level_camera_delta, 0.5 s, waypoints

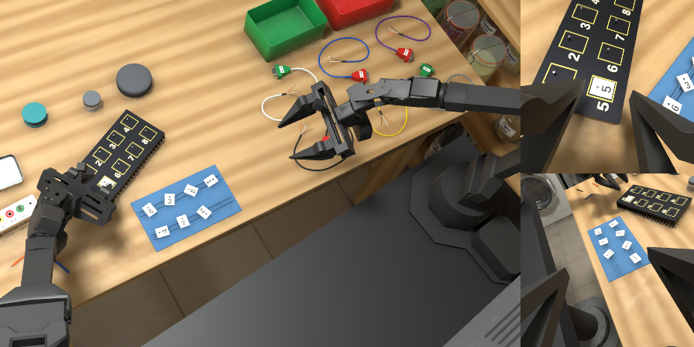R 220 1229 660, -79 56 -26, -30 2 96, 66. L -139 1373 613, 34 72 61, 87 -1 -49, 38. Camera 1446, 12 90 43, 99 -13 0

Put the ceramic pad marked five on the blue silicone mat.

R500500500500500500500 L507525515499504501500
